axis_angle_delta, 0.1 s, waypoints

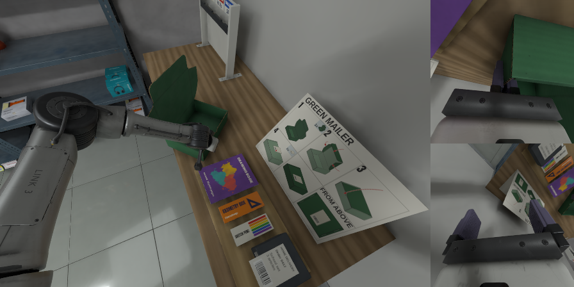R 290 -409 496, 0 0 -100, 0 100 0, 94. L 608 135 51, 45 -9 -89, 20 98 0, 3. Base. Head 14 57. Camera 228 17 667, 53 13 -84, 24 -97 0

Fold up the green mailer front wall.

right position: 0.0 0.0 0.0; rotation: -0.74 0.64 0.21 0.1
left position: -2.2 2.2 -0.1; rotation: 0.00 0.00 -1.00 17.3; gripper: 0.4
base: 0.0 0.0 0.0
head: -0.4 0.0
